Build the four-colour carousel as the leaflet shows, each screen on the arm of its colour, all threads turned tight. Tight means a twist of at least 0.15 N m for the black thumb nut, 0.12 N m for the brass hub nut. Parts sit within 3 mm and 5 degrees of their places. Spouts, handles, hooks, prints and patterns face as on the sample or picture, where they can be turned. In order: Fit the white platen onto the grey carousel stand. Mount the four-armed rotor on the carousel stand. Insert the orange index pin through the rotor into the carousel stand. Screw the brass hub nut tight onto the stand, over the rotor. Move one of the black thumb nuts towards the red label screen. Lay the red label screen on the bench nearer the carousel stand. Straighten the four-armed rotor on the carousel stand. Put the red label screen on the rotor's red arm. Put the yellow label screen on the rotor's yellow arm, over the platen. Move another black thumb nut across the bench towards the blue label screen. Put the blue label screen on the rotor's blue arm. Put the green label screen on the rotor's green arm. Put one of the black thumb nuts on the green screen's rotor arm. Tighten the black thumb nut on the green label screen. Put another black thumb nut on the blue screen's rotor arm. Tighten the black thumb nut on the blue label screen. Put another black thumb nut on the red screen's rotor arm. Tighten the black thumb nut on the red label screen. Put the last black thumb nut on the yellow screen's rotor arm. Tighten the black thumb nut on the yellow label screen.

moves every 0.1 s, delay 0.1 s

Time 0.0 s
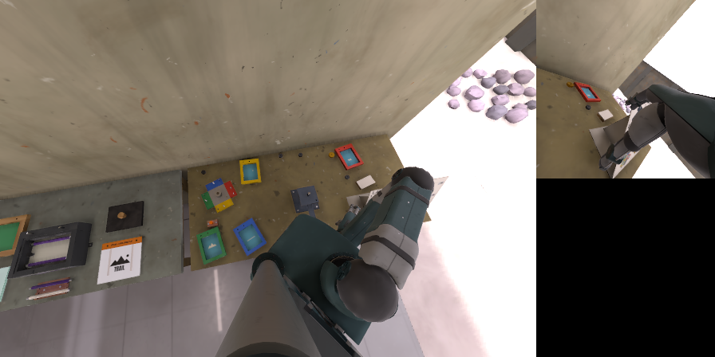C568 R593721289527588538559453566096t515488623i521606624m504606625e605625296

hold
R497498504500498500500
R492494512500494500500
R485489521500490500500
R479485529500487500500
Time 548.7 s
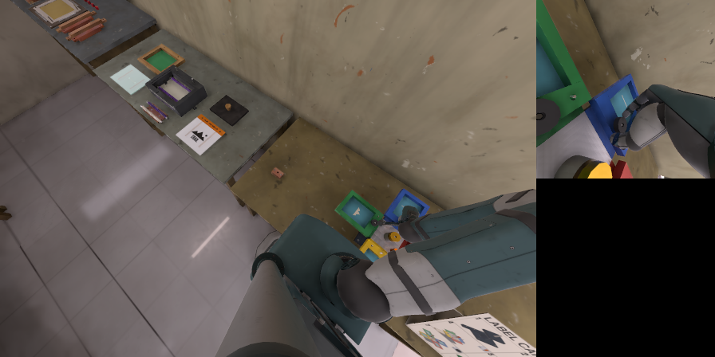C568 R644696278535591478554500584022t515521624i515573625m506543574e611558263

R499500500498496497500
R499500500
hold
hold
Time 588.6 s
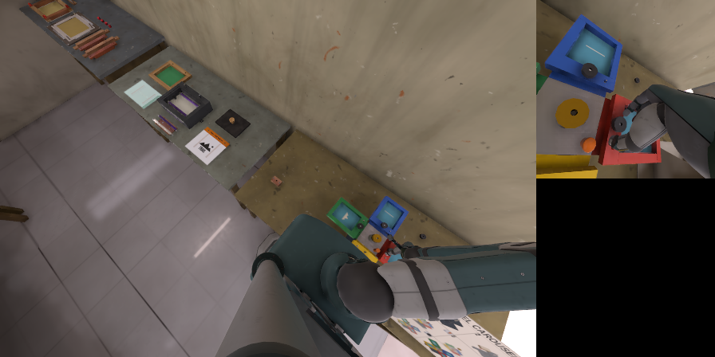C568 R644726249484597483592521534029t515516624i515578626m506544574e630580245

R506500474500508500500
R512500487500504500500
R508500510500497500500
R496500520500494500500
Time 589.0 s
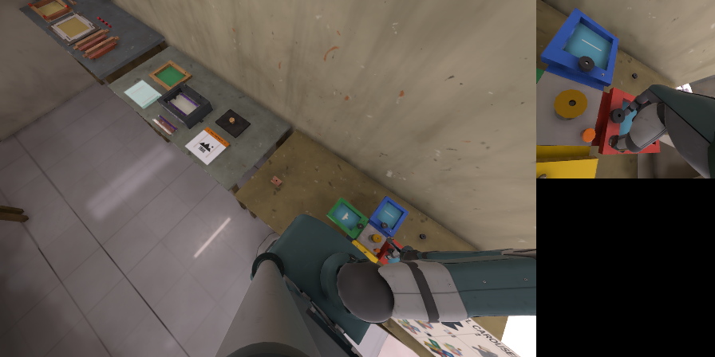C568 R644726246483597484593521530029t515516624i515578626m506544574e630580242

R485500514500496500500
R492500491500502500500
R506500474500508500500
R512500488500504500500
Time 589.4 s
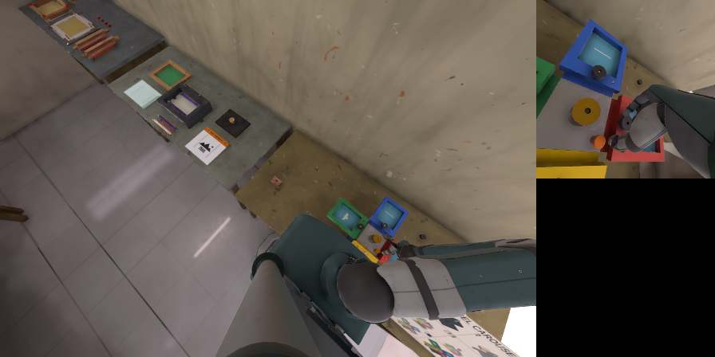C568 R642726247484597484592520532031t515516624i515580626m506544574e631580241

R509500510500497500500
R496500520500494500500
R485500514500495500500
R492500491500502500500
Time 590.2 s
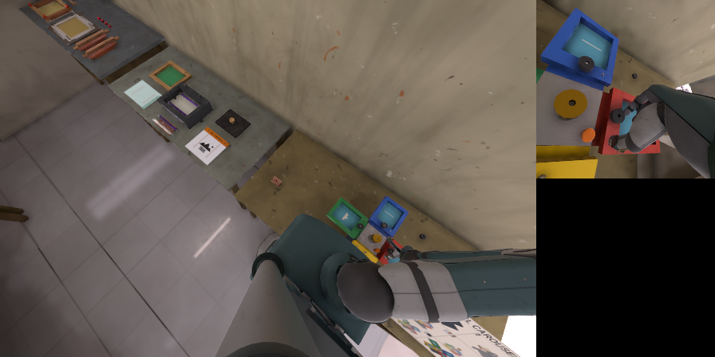C568 R644726246483597484593521530029t515516624i515578626m506544574e630580242

R485500514500496500500
R492500491500502500500
R505500474500508500500
R512500487500504500500
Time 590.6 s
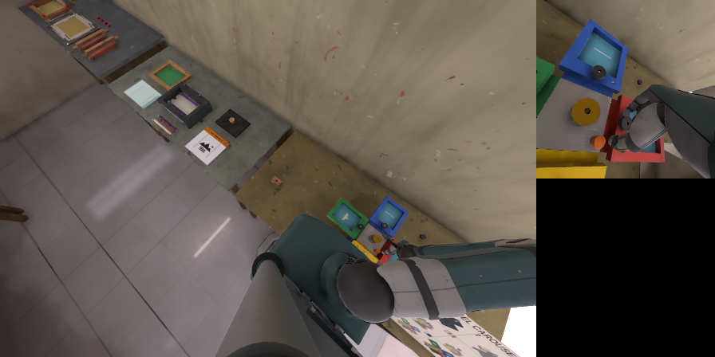C568 R642726248484597483592520534030t515516624i515579626m506544574e630580244

R509500510500497500500
R496500520500494500500
R485500514500496500500
R492500491500502500500
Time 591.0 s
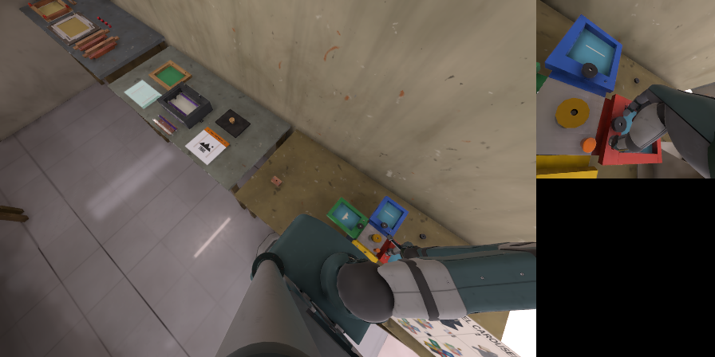C568 R644726249484597483592521534029t515516624i515578626m506544574e630580245

R506500474500508500500
R512500488500504501500
R508500510500497501500
R496500520500494500500
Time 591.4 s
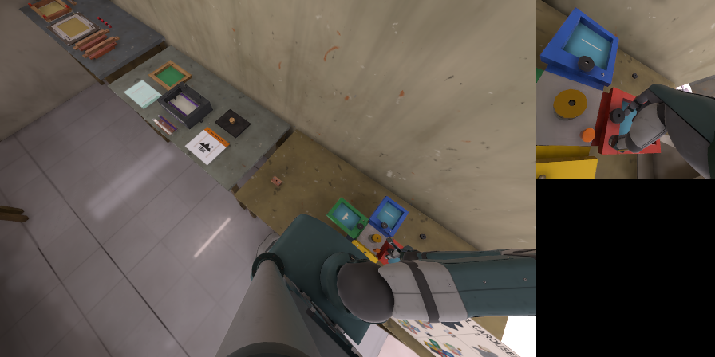C568 R644726246483597484593521530029t515516624i515578626m506544574e630580242

R485500514500496499500
R492500491500502500500
R506500474500508500500
R512500488500504500500
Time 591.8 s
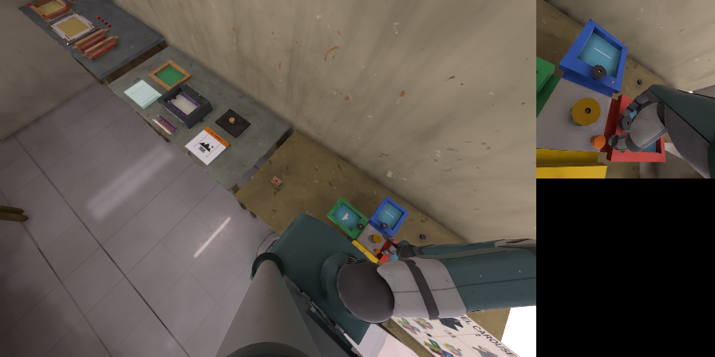C568 R642726248484597483592521534030t515516624i515579626m506544574e630580244

R510500509500498500500
R507500514500496500500
R502500506
hold
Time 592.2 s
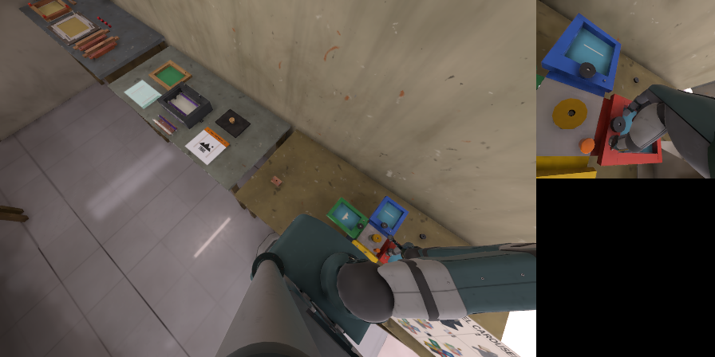C568 R646726248484597484592521533029t515516624i515578626m506544574e630580243

hold
hold
hold
R490500506500498500500
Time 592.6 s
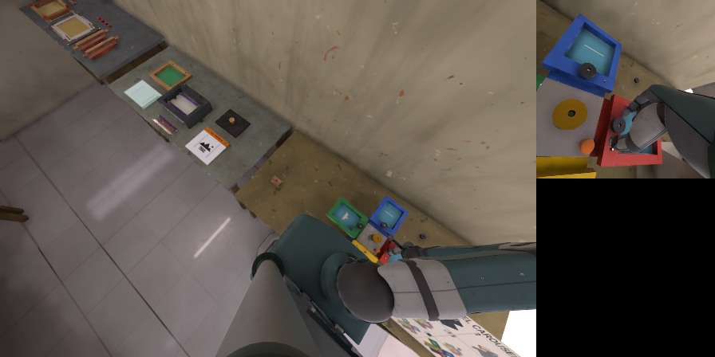C568 R646726248484597484592521533029t515516624i515578626m506544574e630580244

R482500508
R491500492500503500500
R506500476500508500500
R512500487500504500500
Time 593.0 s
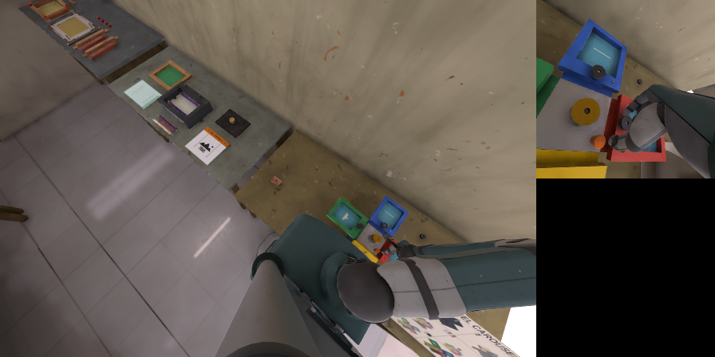C568 R642726248484597484592520533030t515516624i515578626m506544574e630580244

R509500508500497500500
R496500519500494500500
R485500515500495500500
R492500492500502500500
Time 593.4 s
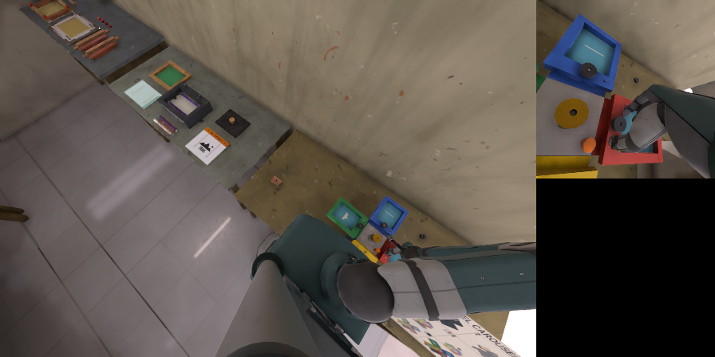C568 R644726249484597484592521533029t515516624i515578626m506544574e630580245

R506500474500508500500
R512500487500504500500
R508500510500497500500
R496500520500494500500
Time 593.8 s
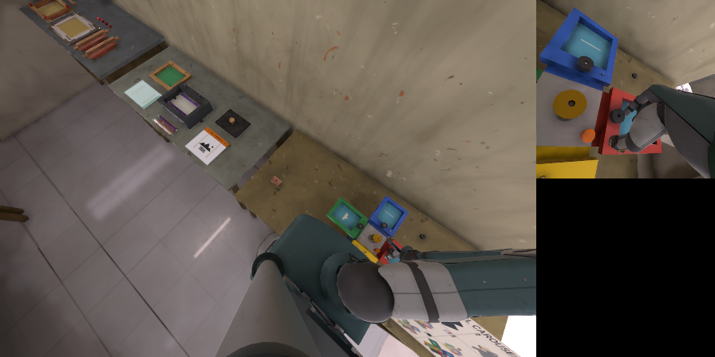C568 R644726246483597485593521530029t515516624i515578626m506544574e630581242

R485500514500496500500
R492500491500502500500
R506500474500508500500
R512500488500504500500
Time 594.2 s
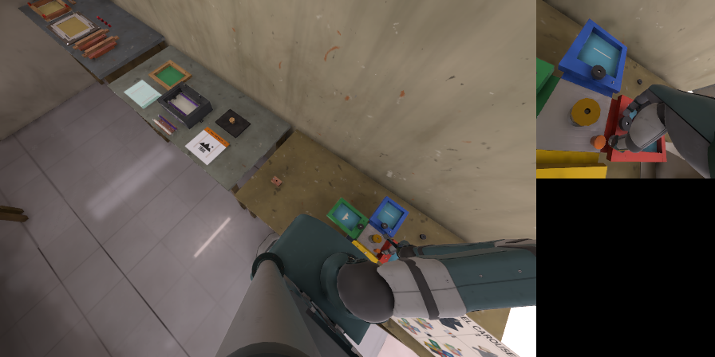C568 R642726248484597484592520533030t515516624i515579626m506544574e630580244

R509500510500497500500
R496500520500494500500
R485500514500496500500
R492500491500502500500
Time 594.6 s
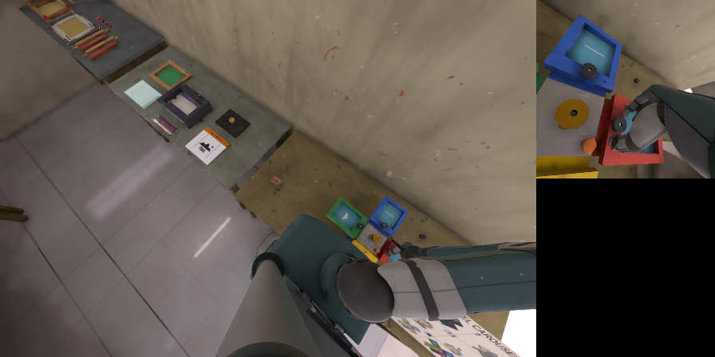C568 R644726249484597484592521534029t515516624i515578626m506544574e630580245

R506500474500508500500
R512500487500504500500
R510500509500497500500
R506500514
